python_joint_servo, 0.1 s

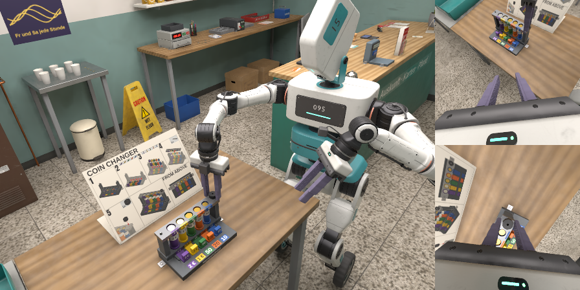R joints 97 15 -89 45 -87 97 -162, 619 -170 149, 0 0 -100, -21 98 0, 37. L joints 80 46 -54 106 -95 85 8, 528 128 245, 39 -43 -82, -75 -66 -1, 45. Torso joints 310. Base. Camera 1215 419 878, -63 -57 -53, -64 76 -6
right.servo_j([1.694, 0.266, -1.560, 0.793, -1.516, 1.687, -2.825])
right.gripper.move(0.037)
left.servo_j([1.401, 0.796, -0.942, 1.857, -1.657, 1.485, 0.147])
left.gripper.move(0.045)
torso.move(0.310)
base.move(0.000, 0.000, 0.000)

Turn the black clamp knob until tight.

right.servo_j([1.694, 0.267, -1.560, 0.793, -1.517, 1.687, -2.829])
